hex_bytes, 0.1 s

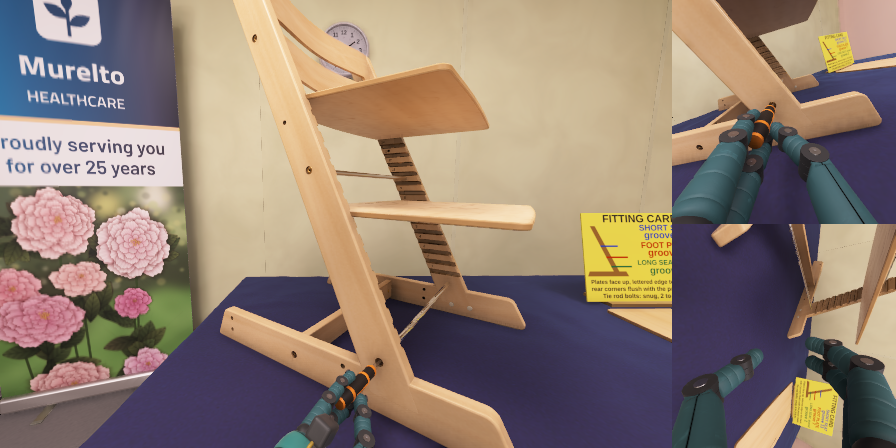R 422 141 247, -17 49 85, -11 -87 48, 46, tips 0 -32 145, 12 31 147, -12 32 146. L 34 276 316, 54 4 84, 80 31 -52, 2, tips 0 -9 147, 12 -36 158, -12 -19 157. Base. Head 5 7. Camera 363, 0 13 99, 100 0 0

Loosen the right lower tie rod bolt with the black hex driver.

800800800800800800A2180080080080080080080080080080380B8077FC7FE799FFF8007DA7E780080D7F3800800800800800800800800
